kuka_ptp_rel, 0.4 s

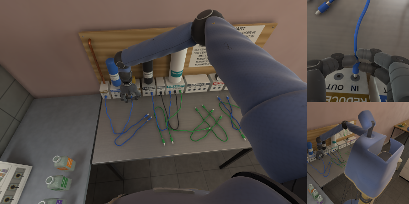R joints 89 10 -118 83 -61 -2 76, 804 46 91, 7 -1 -100, 4 100 0, 1, tips 0 -15 159, 15 6 161, -15 12 160. Torso joints 923. Base. Head -9 51. Camera 134 -15 883, 62 -10 -78, -16 -99 0

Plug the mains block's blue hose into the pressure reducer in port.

PTP_REL {A1 0.10, A2 -0.42, A3 -0.51, A4 -1.63, A5 0.48, A6 1.10, A7 -0.99}
GRIP(0.0)
SET_torso({t1 2.0})
